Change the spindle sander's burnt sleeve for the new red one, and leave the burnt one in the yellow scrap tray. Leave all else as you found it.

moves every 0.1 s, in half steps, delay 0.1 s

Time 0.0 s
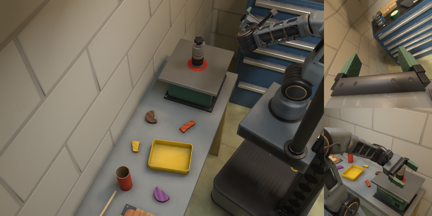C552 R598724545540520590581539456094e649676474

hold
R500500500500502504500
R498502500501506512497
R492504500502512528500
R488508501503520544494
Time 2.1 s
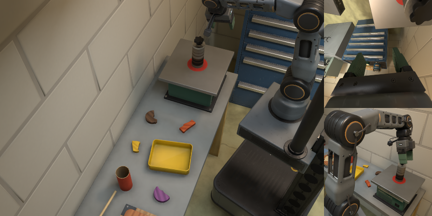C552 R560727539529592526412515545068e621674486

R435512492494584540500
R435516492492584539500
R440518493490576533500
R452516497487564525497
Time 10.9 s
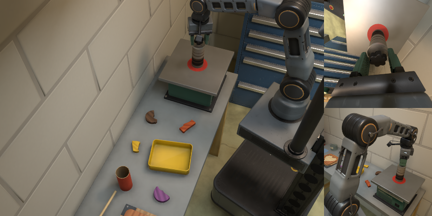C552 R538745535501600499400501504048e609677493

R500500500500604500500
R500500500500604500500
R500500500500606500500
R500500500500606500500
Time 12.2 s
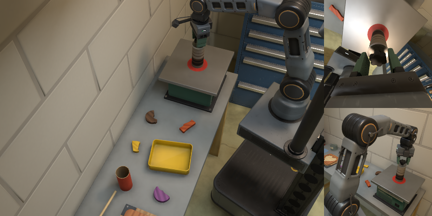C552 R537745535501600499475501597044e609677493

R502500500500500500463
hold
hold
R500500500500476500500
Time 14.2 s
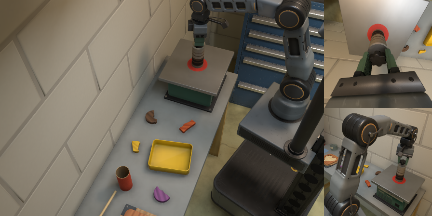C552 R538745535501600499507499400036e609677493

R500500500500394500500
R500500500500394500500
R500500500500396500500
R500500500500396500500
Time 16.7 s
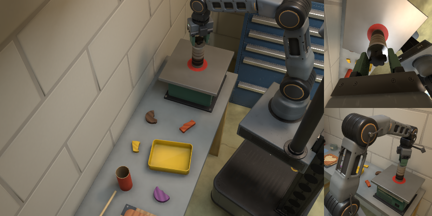C552 R538745535501600500599499514048e609677493

R500500500500604500500
R500500500500606500500
R500500500500606500500
R500500500500606500500
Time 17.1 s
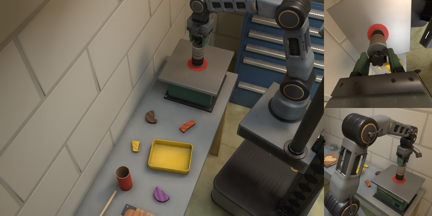C552 R538745535501600500579499439048e609677493

R500500500500606500500
R500500500500604500500
R500500500500604500500
R500500500500606500500
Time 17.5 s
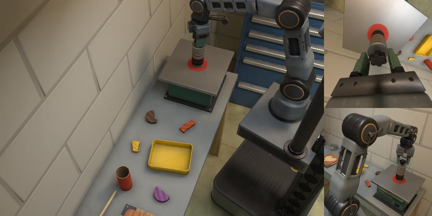C552 R538745535501600500511500401048e609677493

R500500500500606500500
R500500500500606500500
R500500500500604500500
R500498500500604500500
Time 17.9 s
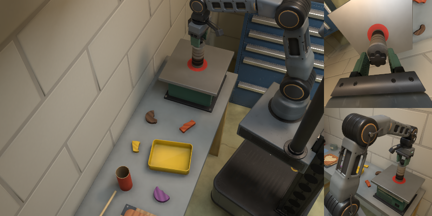C552 R538745535501600500436500424048e609677493

R500500500500606500500
R500500500500606500500
R500500500500606500500
R500500500500606500500
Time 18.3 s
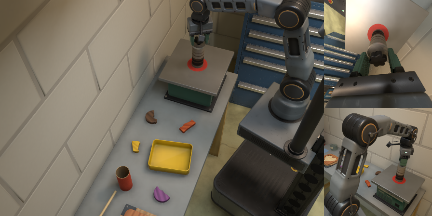C552 R537745535501600499400501493048e609677493

R500500500500606500500
R500500500500606500500
R500500500500604500500
R500500500500606500500
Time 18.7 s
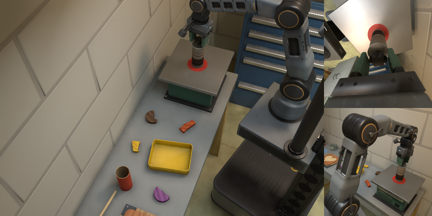C552 R537745535501600499426501568048e609677493

R500500500500596500500
R502500500502560500500
hold
R500500500500502500500
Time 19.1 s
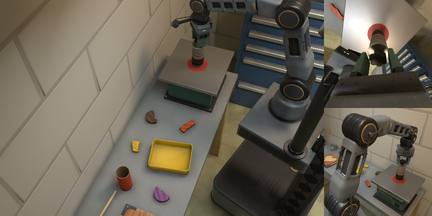C552 R538745535501600500475501597048e609677493

R498500502500500500460
R500500502500500500460
R500500500500500500460
R500500500500500500460
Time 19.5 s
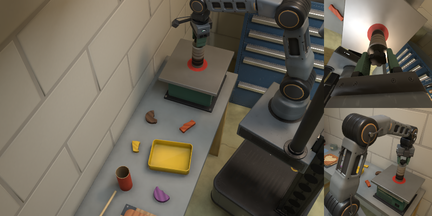C552 R538745535501600500475501597038e609677493

R500500500500498500490
R500500500500498500490
R500500500500492500490
R500500500500456500500
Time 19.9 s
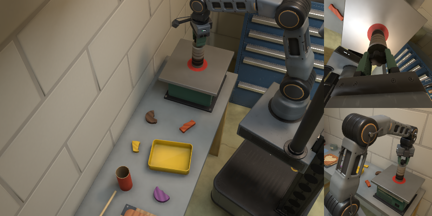C552 R538745535501600500473501596036e609677493

R500498500500416500500
R500498500500398500500
R500498500500396500500
R500498500500396500500
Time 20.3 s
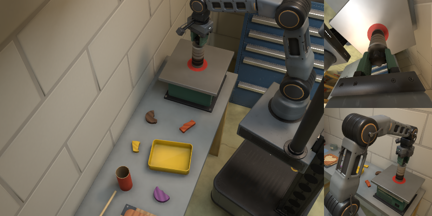C552 R538745535501600500422501563036e609677493

R500498498498394500500
R500498498498394500500
R500498498500394500500
R500498498500394500500
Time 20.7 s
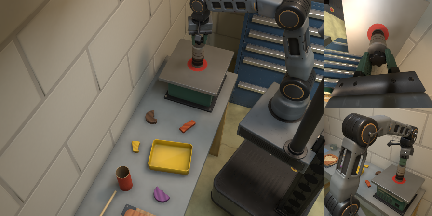C552 R538745535501600500401501487036e609677493

R500498500498396500500
R500498500500394500500
R500498500500394500500
R502498500500396500500
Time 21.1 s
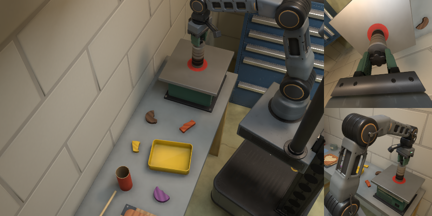C552 R537745535501600500441500419036e609677493

R502498500500394500500
R502498500500394500500
R502498500500396500500
R500498500500396500500
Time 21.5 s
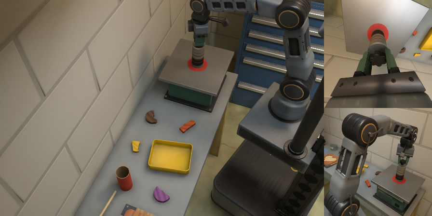C552 R537745535501600499517499401036e609677493

R500498500500394500500
R500498500500394500500
R500498500500394500500
R500498500500394500500
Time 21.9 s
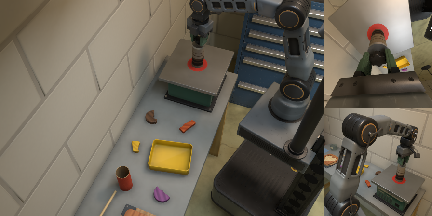C552 R537745535501600499583499444036e609677493

R500498500500396500500
R500498500500396500500
R500498500500394500500
R500498500500394500500
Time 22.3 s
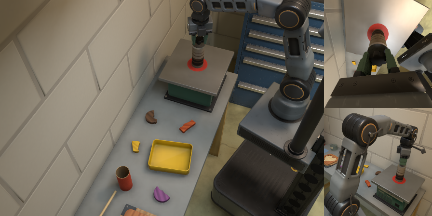C552 R538745535501600499598499520036e609677493

R500500500500402500500
R500500500500440500500
R500500500500478500500
hold
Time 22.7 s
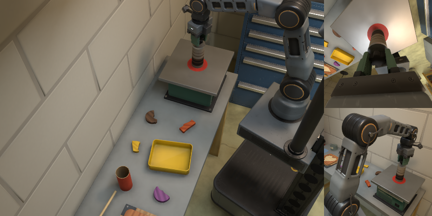C552 R538745535501600499571500570036e609677493

hold
R500500500500500500512
hold
hold
hold
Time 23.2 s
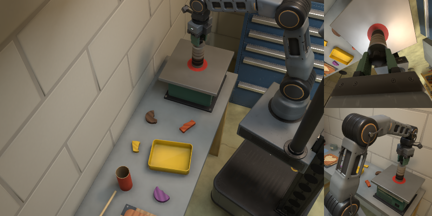C552 R538745535501600499571500571042e609677493

R500500500500508500500
R500500500500546500500
R500500500500584500500
R500500500500600500500
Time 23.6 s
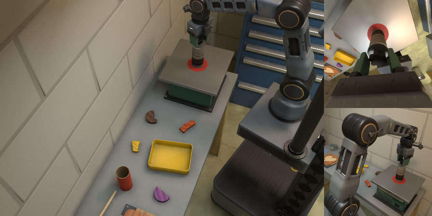C552 R538745535501600499581500559048e609677493

R500500500500606500500
R500498500500606500500
R500498500500604500500
R500500500500604500500
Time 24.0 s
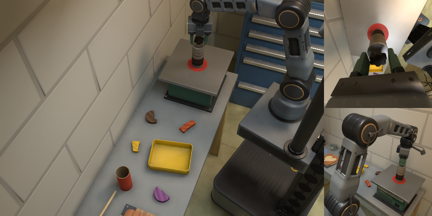C552 R538745535501600499599499484048e609677493

R500500500500606500500
R500500500500606500500
R500500500500604500500
R500500500500604500500
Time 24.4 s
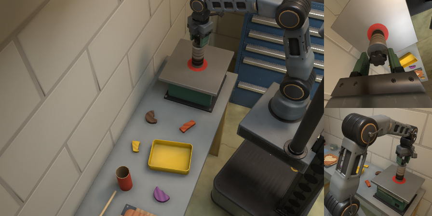C552 R538744535501600500557499418048e609677493

R500500500500604500500
R500500500500606500500
R500500500500606500500
R500500500500604500500
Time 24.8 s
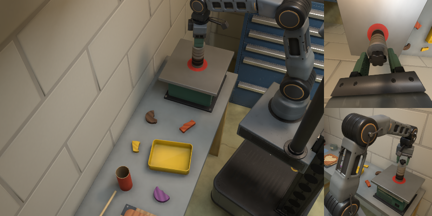C552 R537745535501600500480500402048e609677493

R500500502498604500500
R500500502498606500500
R500500500500606500500
R500500498500604500500
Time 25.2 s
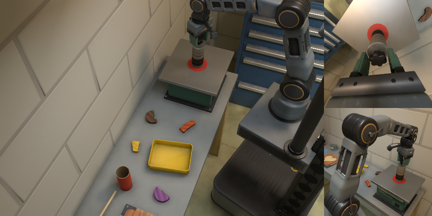C552 R537745535501600499416500446048e609677493

R500500500500604500500
R502500502500606500500
R502500500500606500500
R500500500500606500500
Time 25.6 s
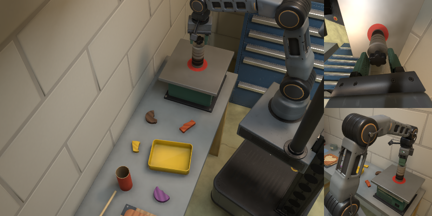C552 R538745535501600499403501523048e609677493

R498500500500604500500
R500500500500604500500
R500500500500598500500
R500500500500562500500
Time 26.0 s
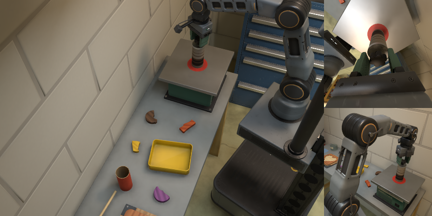C552 R538745535501600499449501586048e609677493

hold
hold
R500498500500500500460
R500498500500500500460
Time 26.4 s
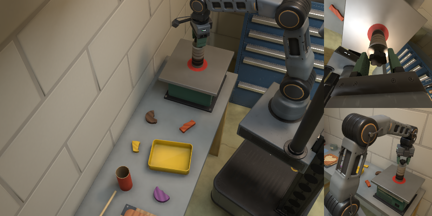C552 R538745535501600499474501597048e609677493

R500500500500500500460
R500500500500500500460
R500500500500500500463
hold
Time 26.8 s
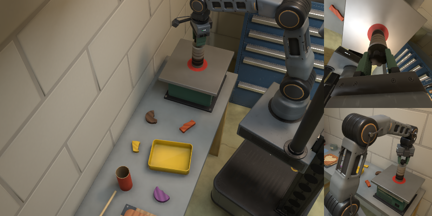C552 R538744535501600499475501597036e609677493

R500500500500492500500
R500500500500454500500
R500500500500416500500
R500500500500398500500
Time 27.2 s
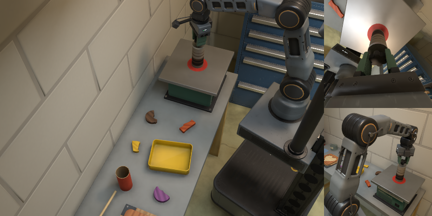C552 R538744535501600500460501592036e609677493

R500500500500394500500
R500500500500394500500
R500500500500396500500
R500500500500394500500
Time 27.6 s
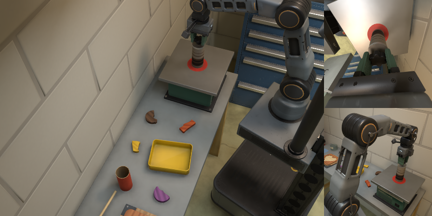C552 R538744535501600499407501537036e609677493

R500500500500394500500
R500500500500396500500
R500500500500394500500
R500500500500394500500
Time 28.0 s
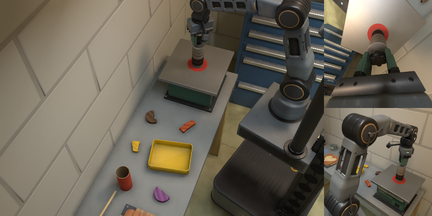C552 R538744535501600499409501459036e609677493

R500500500500394500500
R500500500500396500500
R500500500500396500500
R500500500500394500500
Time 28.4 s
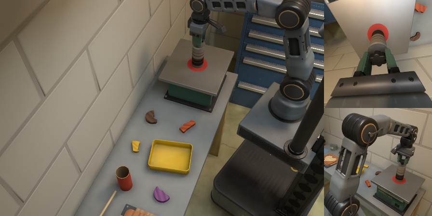C552 R538744535501600499467500406036e609677493

R500500500500394500500
R500500500500396500500
R500500500500394500500
R500500500500394500500
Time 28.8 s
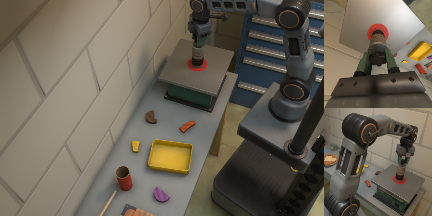C552 R538744535501600500545499411036e609677493

R500500500500394500500
R500500500500394500500
R500500500500394500500
R500500500500394500500
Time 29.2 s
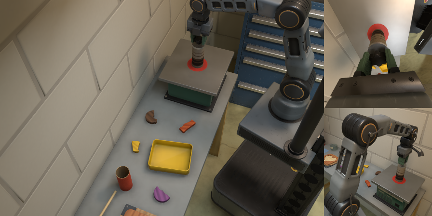C552 R538744535501600500596499471036e609677493

R500500500500394500500
R500500500500394500500
R500500500500402500500
R500500500500440500500
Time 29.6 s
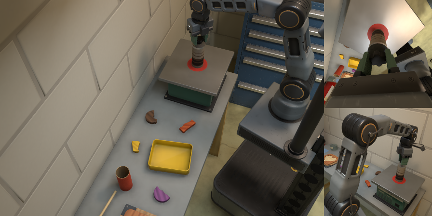C552 R538744535501600500587499549036e609677493

R500500500500480500500
hold
hold
R500500500500500500512
hold
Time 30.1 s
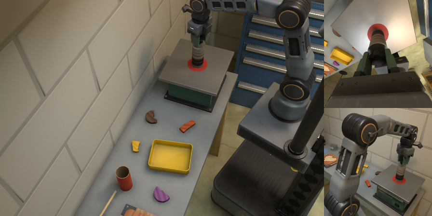C552 R538744535501600500571500570036e609677493

hold
hold
hold
hold
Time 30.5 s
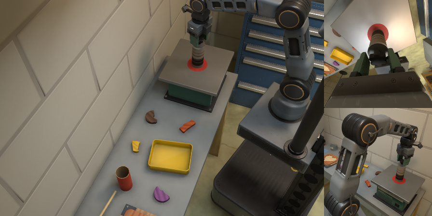C552 R538744535501600500571500570048e609677493

R500500500500524500500
R500500500500566500500
R500500500500594500500
R500500500500604500500
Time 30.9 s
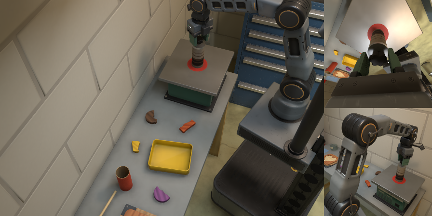C552 R537744535501600500590499543048e609677493

R500500500500606500500
R500500500500606500500
R500500500500604500500
R500500500500606500500
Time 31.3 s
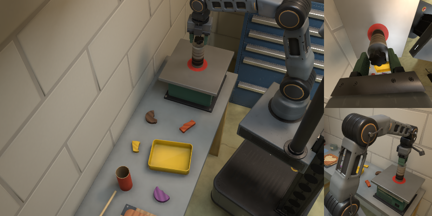C552 R537744535501600500594499465048e609677493

R500500500500606500500
R500500500500604500500
R500500500500606500500
R500500500500606500500
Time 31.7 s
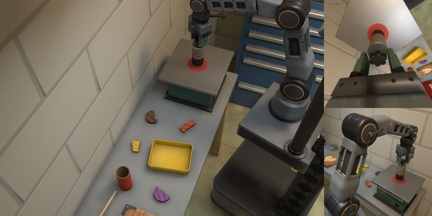C552 R537744535501600500540499408048e609677493

R500500500500604500500
R500500500500604500500
R500500500500606500500
R500500500500606500500
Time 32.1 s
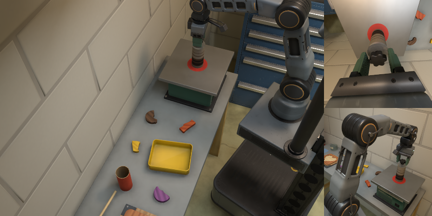C552 R537744535501600500462500408048e609677493

R502500500500606500500
R502500500500604500500
R500500500500604500500
R500500500500606500500
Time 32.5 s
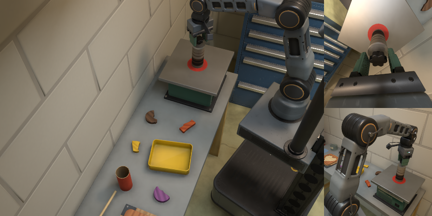C552 R538744535501600500407501464048e609677493

R500500500500606500500
R500500500500606500500
R500500502500604500500
R500500500500604500500
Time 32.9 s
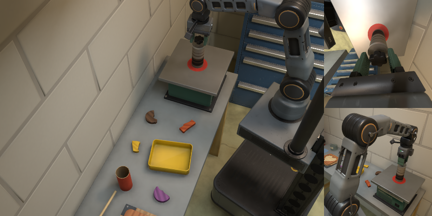C552 R538744535501600499409501542048e609677493

R500500500500606500500
R500500500500604500500
R500500500500582500460
R500500500502538500460
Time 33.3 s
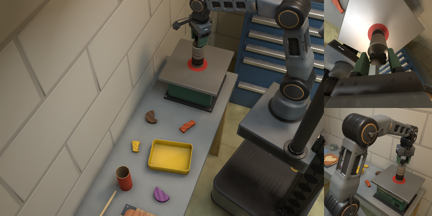C552 R538744535501600499465501594048e609677493

R500500500502510500460
hold
hold
R500500500500498500460
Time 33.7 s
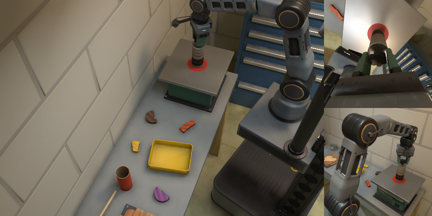C552 R538744535501600500475500597037e609677493

hold
hold
R500500500498476500500
R500500500498434500500
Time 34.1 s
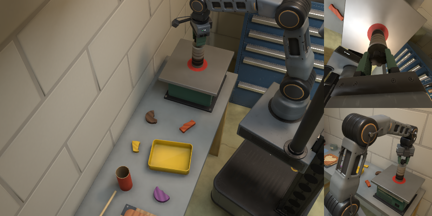C552 R538744535501600500472501596036e609677493

R500498500500404500500
R500498500500396500500
R500498500498396500500
R500500500498394500500
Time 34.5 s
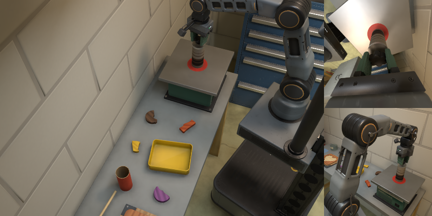C552 R538744535501600500416501555036e609677493

R500500500498394500500
R500500500498396500500
R500500500500394500500
R500500500500394500500
